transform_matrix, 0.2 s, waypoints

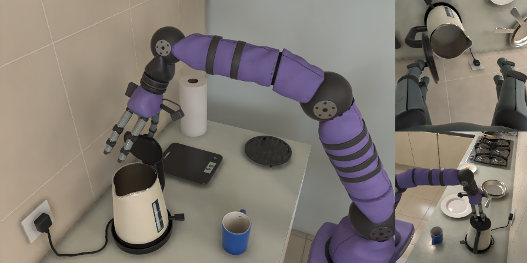R 640 162 337, 33 26 -91, -9 97 24, 126, tips 18 -74 147, 18 74 147, -18 74 147, -18 -74 147. Camera 228 679 818, 34 -74 -58, -91 -41 -1
matrix: -0.940 -0.095 0.327 0.640 -0.007 0.966 0.258 0.162 -0.340 0.241 -0.909 0.337; gripper: 0.126; thumb: 0.018 -0.074 0.147; index: 0.018 0.074 0.147; middle: -0.018 0.074 0.147; ring: -0.018 -0.074 0.147

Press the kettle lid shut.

matrix: -0.938 -0.095 0.332 0.641 -0.007 0.966 0.259 0.199 -0.346 0.241 -0.907 0.328
